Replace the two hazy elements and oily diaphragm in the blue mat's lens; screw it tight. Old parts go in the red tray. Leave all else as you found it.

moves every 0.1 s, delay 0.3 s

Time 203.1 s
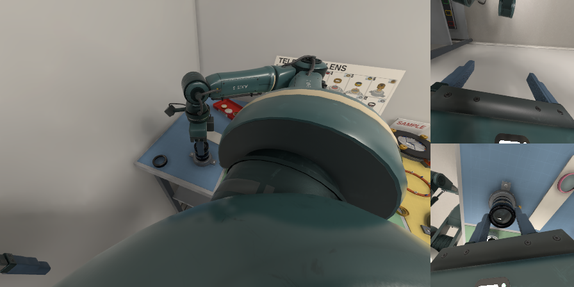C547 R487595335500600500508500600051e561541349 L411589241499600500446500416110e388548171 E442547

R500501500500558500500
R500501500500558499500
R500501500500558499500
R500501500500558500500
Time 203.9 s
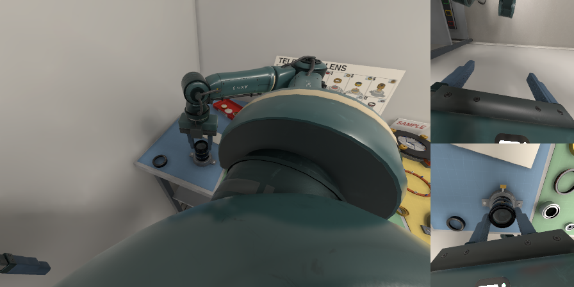C547 R487595335499600500598501478051e562541349 L411589241499600500446500416110e388548171 E442547

R500501500500513499500
hold
hold
R500501500500475500510
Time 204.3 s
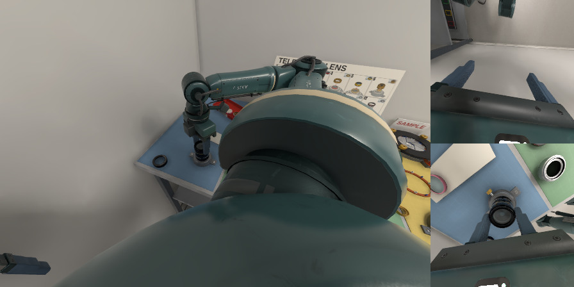C547 R487595335500600500559500420051e561541349 L411589241499600500446500416110e388548171 E442547

R500501500500450500508
R500501500500440500500
R500500500499440500500
R500499500500441500500
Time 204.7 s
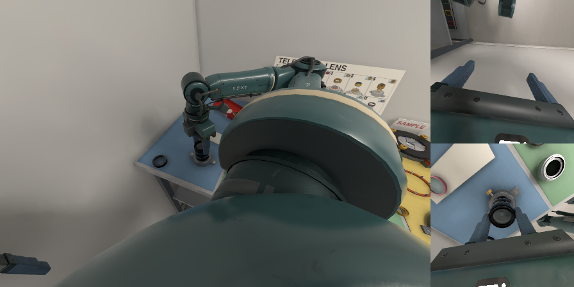C547 R487595335500600500568500426054e561541349 L411589241499600500446500416110e388548171 E442547

R500499500500440500500
R500500500500440500500
R500500500500440500500
R500500500500440500500
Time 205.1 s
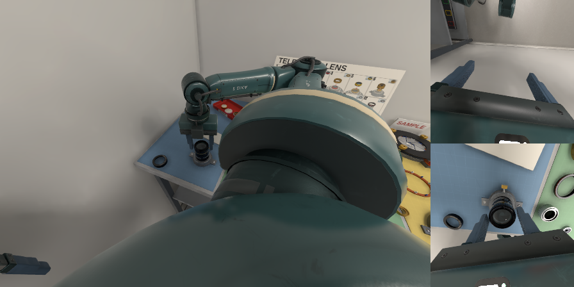C547 R487595335500600500600500505059e561541349 L411589241499600500446500416110e388548171 E442547

R500500500500440500500
R500500500499440500500
R500500500499440500500
R500500500500440500500
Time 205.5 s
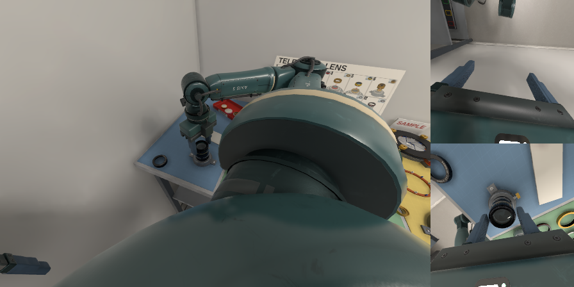C547 R487595335500600500559500581059e561542349 L411589241499600500446500416110e388548171 E442547

R500500500500441500500
R500499500500440500500
R500499500500440500500
R500500500500440500500
